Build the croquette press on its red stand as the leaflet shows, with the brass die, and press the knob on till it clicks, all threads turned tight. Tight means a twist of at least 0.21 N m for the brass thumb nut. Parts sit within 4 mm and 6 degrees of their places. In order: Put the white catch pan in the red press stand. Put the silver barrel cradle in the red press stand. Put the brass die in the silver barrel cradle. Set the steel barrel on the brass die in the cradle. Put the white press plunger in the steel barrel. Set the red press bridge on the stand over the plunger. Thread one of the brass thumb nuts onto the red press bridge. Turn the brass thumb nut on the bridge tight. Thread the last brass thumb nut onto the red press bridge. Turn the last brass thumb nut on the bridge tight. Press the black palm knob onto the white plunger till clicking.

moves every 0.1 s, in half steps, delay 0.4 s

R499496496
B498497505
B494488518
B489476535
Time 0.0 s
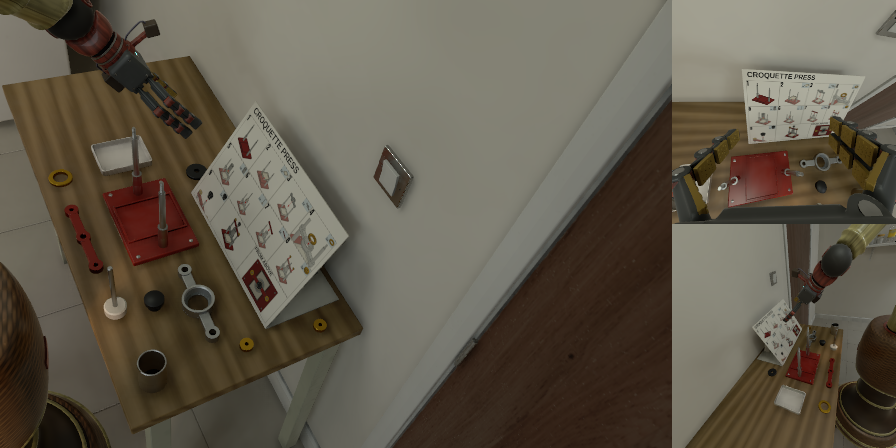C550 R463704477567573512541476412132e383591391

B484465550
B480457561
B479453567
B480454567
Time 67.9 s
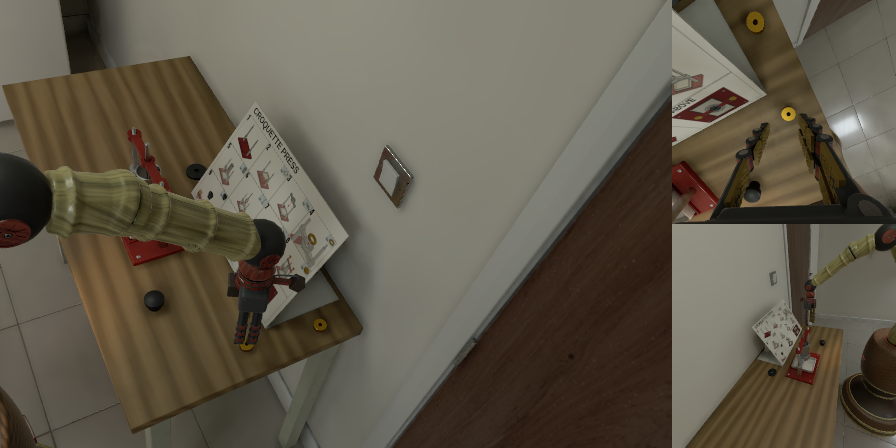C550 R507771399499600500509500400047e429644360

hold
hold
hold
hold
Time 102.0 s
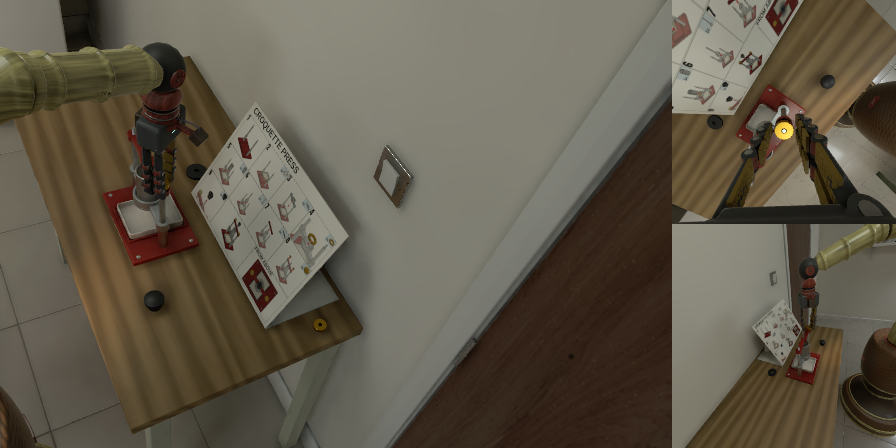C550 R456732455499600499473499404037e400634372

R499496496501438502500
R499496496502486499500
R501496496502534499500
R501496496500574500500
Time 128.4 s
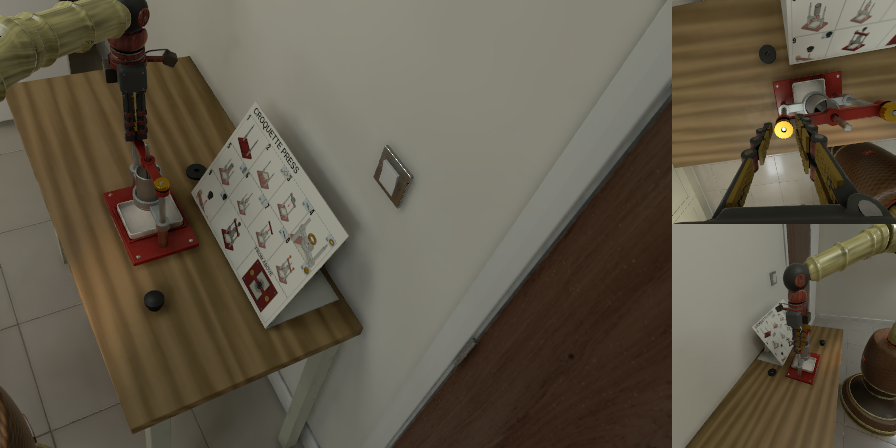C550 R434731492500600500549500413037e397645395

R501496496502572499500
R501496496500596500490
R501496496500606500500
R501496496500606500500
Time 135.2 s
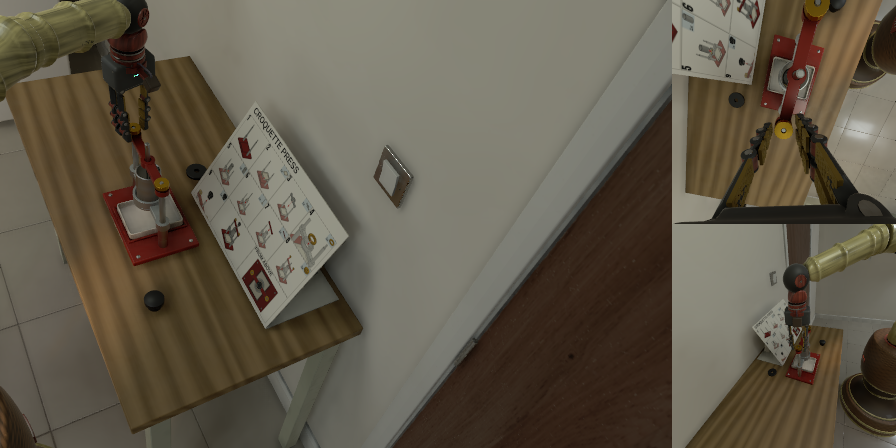C550 R434732492500600499439500421037e397645395

R499496498500394500500
R499496498500398500500
R501496496500416500500
R501496496502442499500
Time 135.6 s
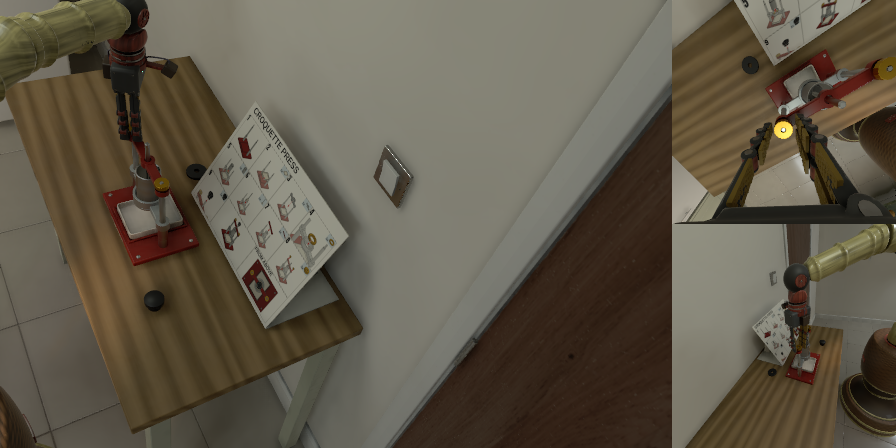C550 R434732492500600500512500401037e397644395

R501496496502488499500
R501496496500534500500
R501496496500572500500
R501496496500596500490
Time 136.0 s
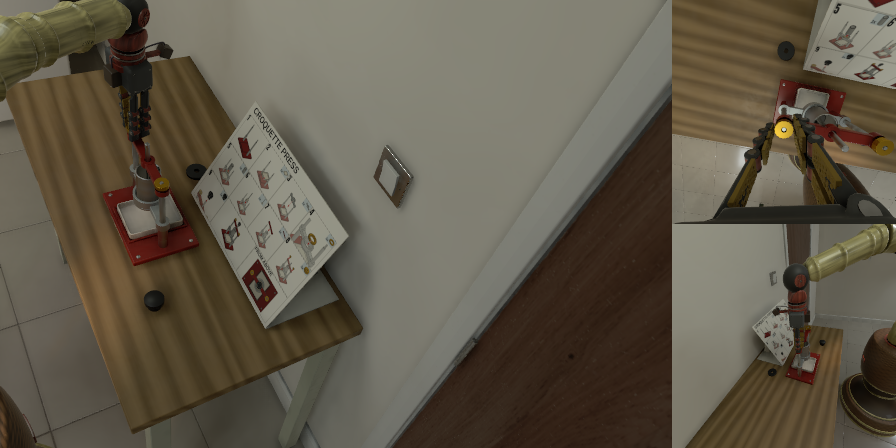C550 R434732492500600500574500433028e397645395

R501496496500606500500
R501496496500608500500
R501496496500606500500
R501496496500606500500
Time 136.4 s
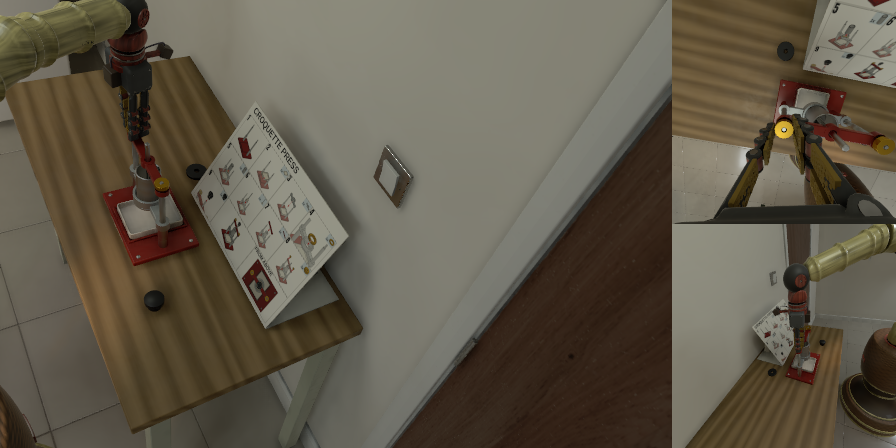C550 R434732492500600500563500422027e397644395

R500496494500608500500
R500496494500608500500
R500496494500608500500
R500496494500608500500
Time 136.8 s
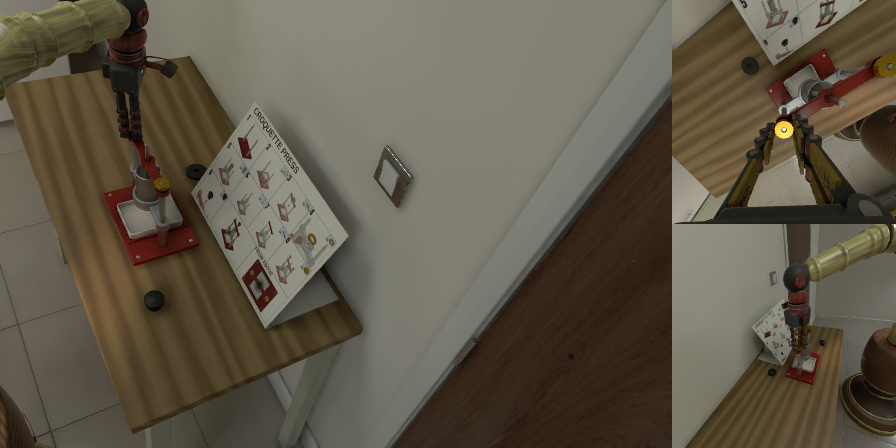C550 R434732492501600500491500400027e397644395

R500496494500608500500
R500496494500606500500
R500496494500606500500
R498496494500608500500
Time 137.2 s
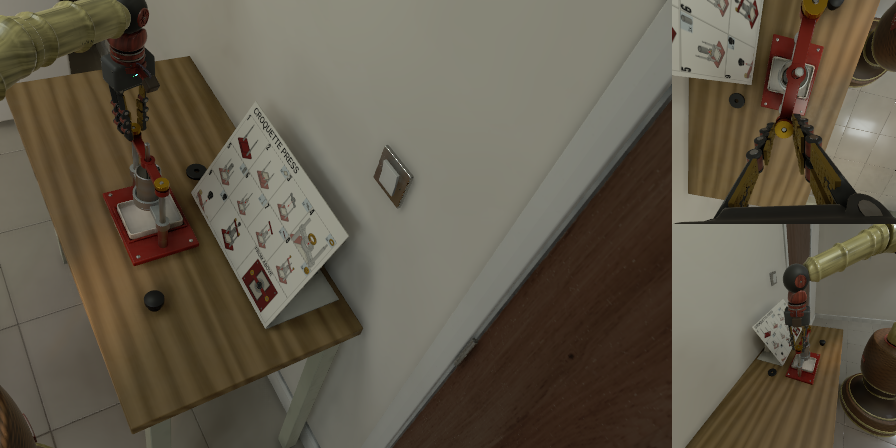C550 R434732492501600499424500436027e397644395

R498496494500608500500
R498496494500608500500
R498496494500608500500
R498496494500608500500
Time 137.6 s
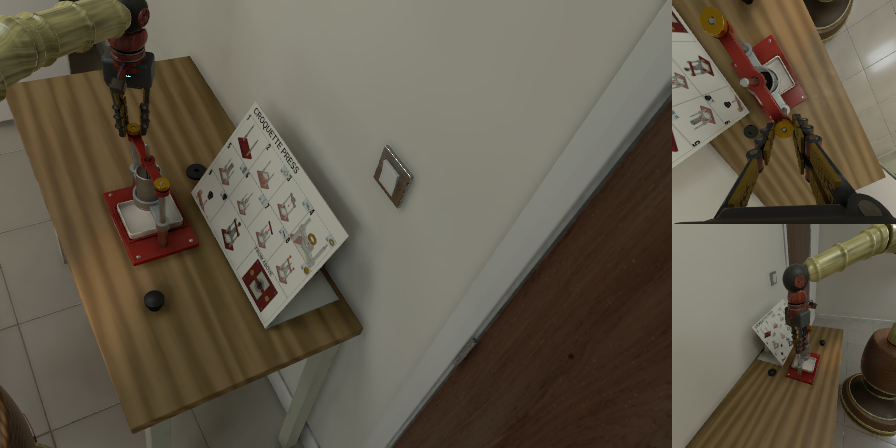C550 R434732492500600499400501507027e397645395

R498496494500606500500
R498496494500606500500
R498496494500608500500
R498496494500608500500
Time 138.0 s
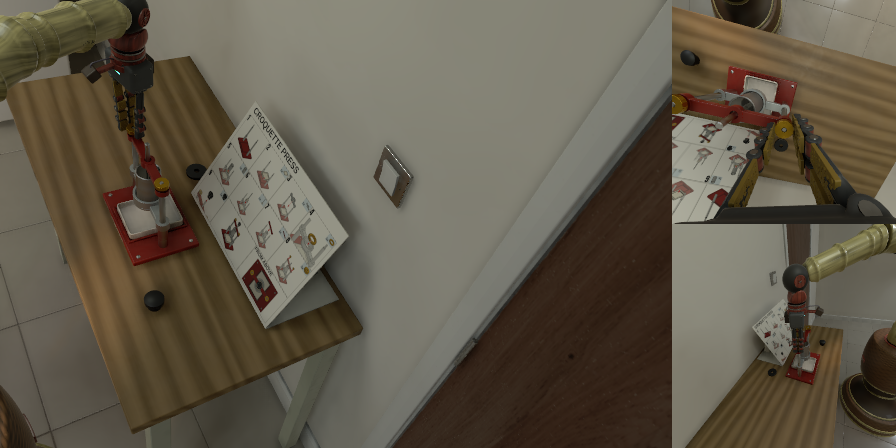C550 R434732492500600499435501576027e397645395

R499496496502608499500
R499496496502608499500
R499496496500608500500
R499496496500600500500
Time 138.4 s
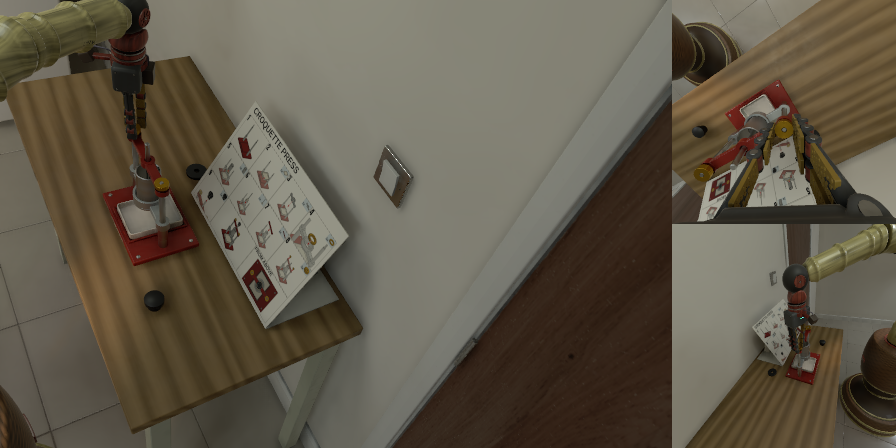C550 R434732492500600499506501600027e397645395

R499496496500562500500
R499496496500524500500
hold
hold
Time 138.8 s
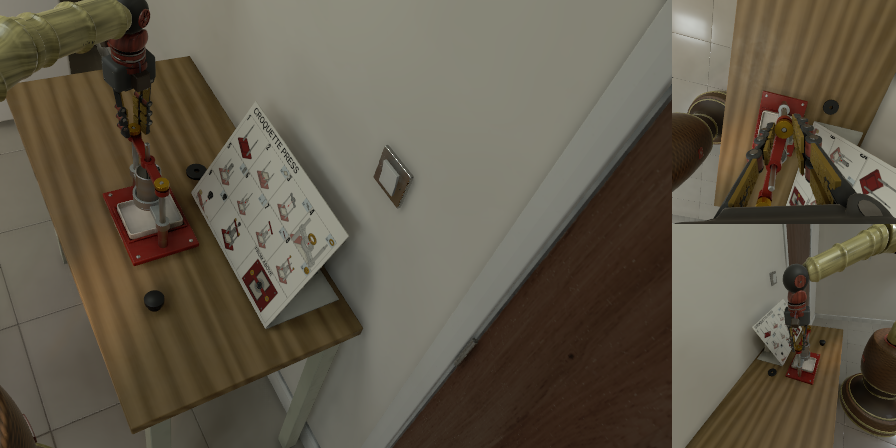C550 R434732492500600499575500566027e397645395

R499496496502542499500
R499496496502582499510
R499496496500582500500
R499496496500562500500
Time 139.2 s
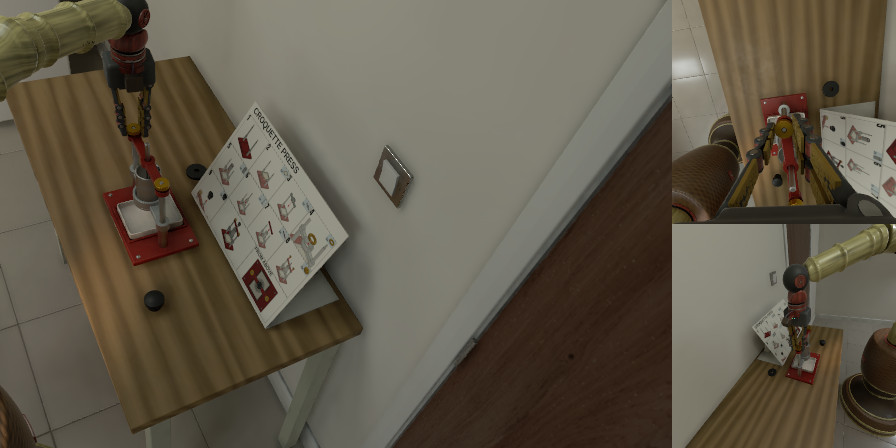C550 R434732492500600499591500542027e397645395

R501496496500534500500
hold
hold
R499498498
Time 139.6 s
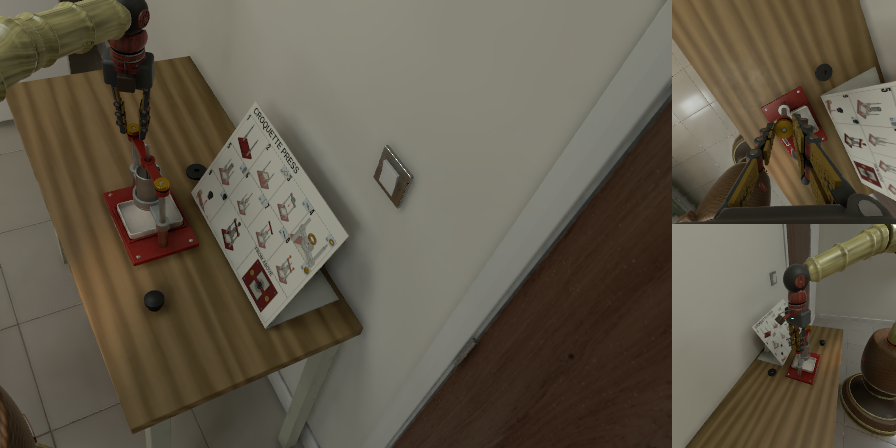C550 R434732492500600500600500501027e397644395

hold
hold
hold
R499496496502478499500
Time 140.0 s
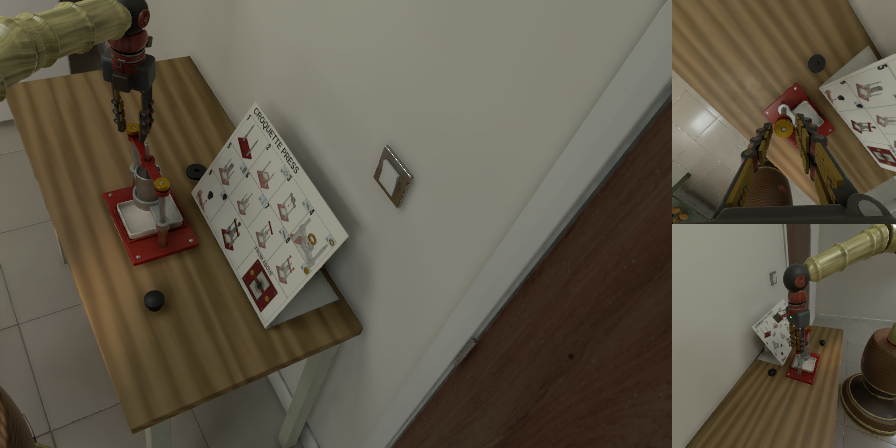C550 R434732492500600500599500486037e397645395

R499496496502450499500
R499496496500420500500
R499496498500400500500
R501496497500390500500
R501496496500386500500
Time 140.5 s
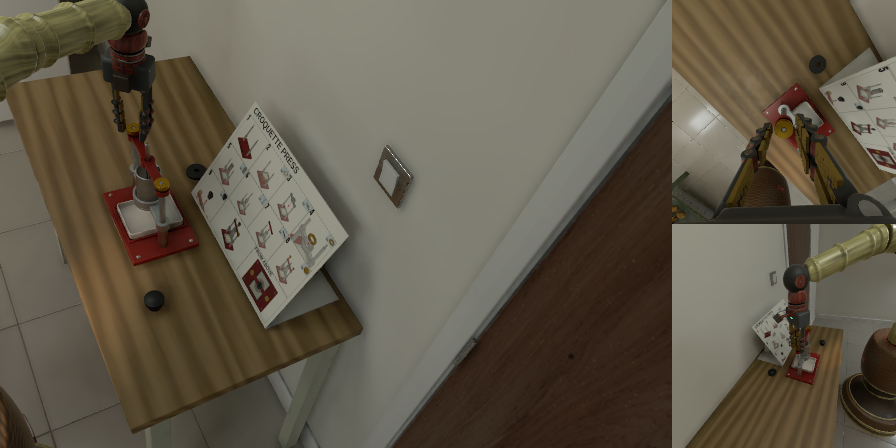C550 R434732492500600500600500492037e397644395

R499496496500386500500
R499496496500386500500
R499496498500386500500
R501496497500388500500
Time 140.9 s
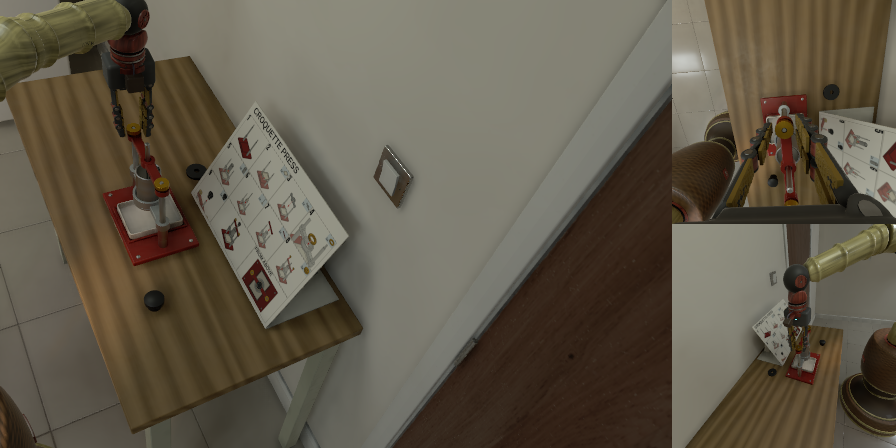C550 R434732492500600500588500547037e397644395

R501496496500388500500
R499496496500386500500
R499496496500386500500
R499496498500386500500
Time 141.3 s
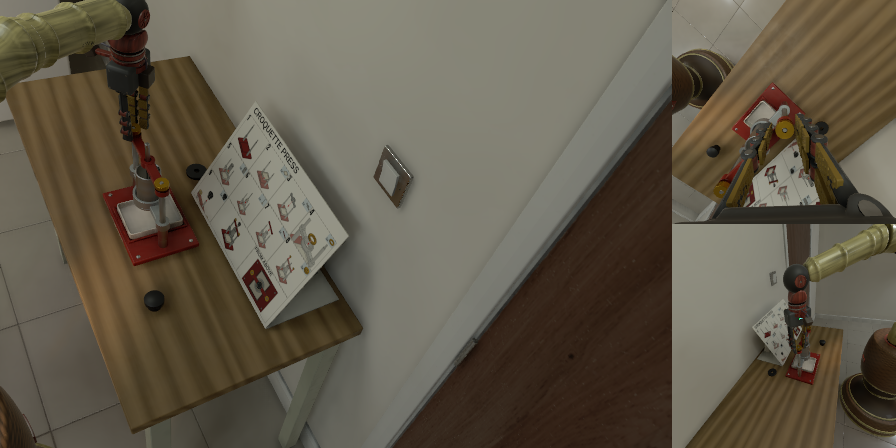C550 R434732492500600500513500599037e397645395

R501496497500388500500
R499496496500388500500
R499496496502386499500
R499496496502386499500
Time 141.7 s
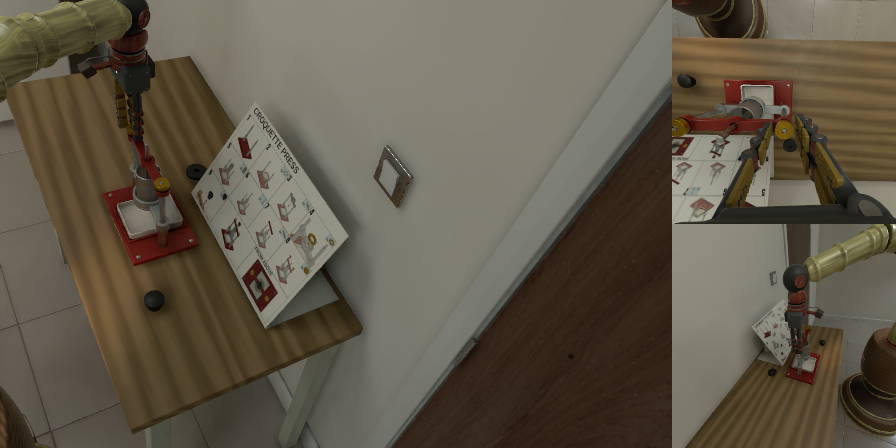C550 R434732492500600499436500577037e397645395

R501496496499386498500
R501498497499386498500
R499498498500388500500
R499496498500388500500
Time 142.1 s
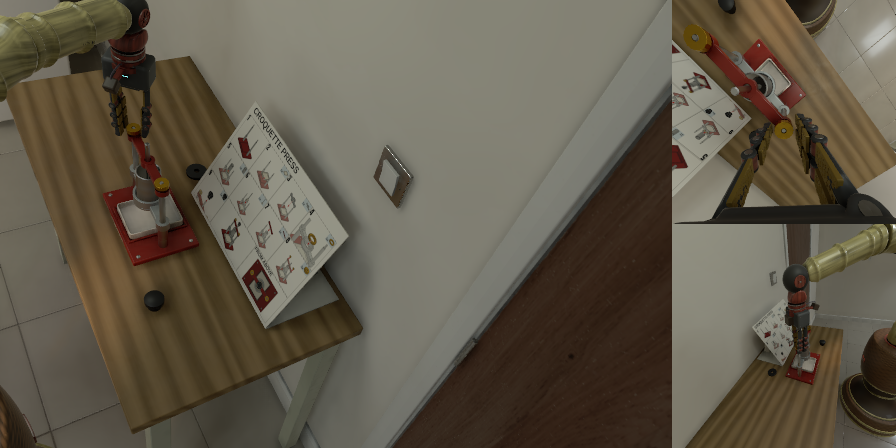C550 R434732492500600499400500504037e397645395

R499494496500386500500
R499496496500386500500
R499496496500386500500
R499496498500388500484
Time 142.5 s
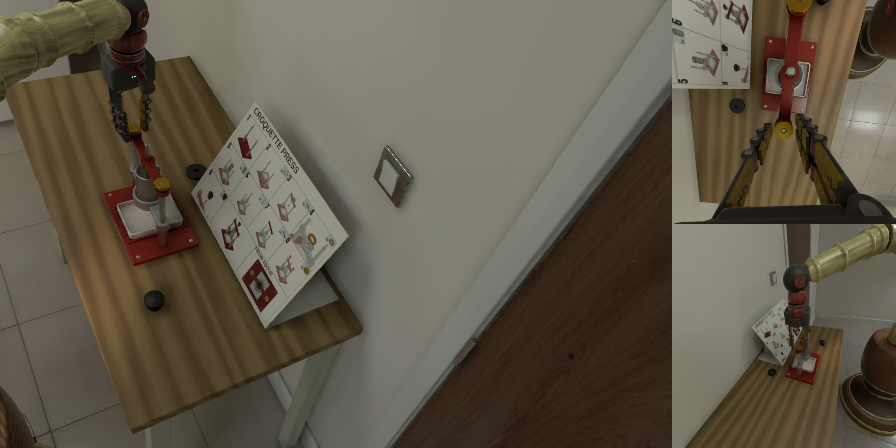C550 R434732492500600499430500429037e397645395

R499496498502388499500
R501496496502390499500
R501496496500410500500
R499496496500438500500
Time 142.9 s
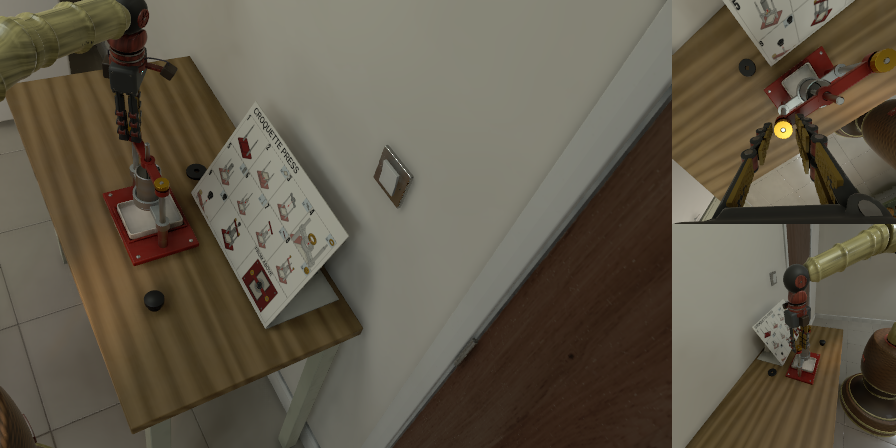C550 R434732492500600499506499400037e397644395

R499498498500488500500
R501496496500536500500
R501496496500576500500
R501496496500600500500
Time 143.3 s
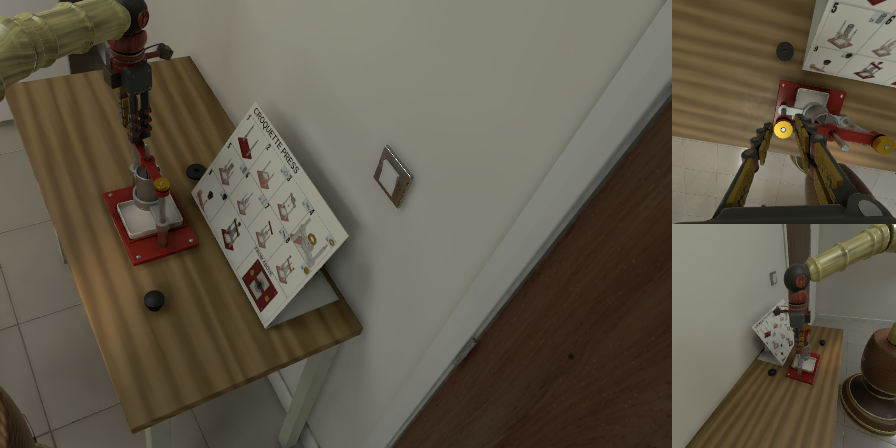C550 R434732492500600500573500432034e397644395

R501496496500612500490
R501496496500614500500
R501496496500614500500
R501496496500614500500
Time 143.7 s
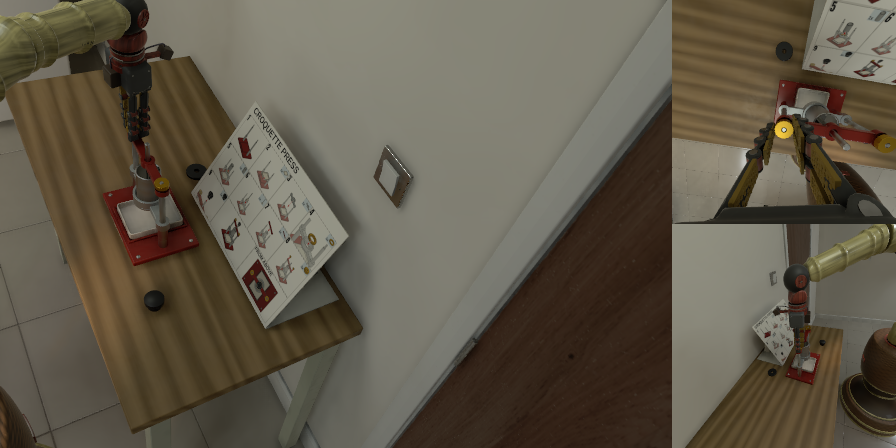C550 R434732492500600500560500420028e397644395

R501496496500614500500
R500496494500612500500
R500496494500612500500
R500496494500614500500
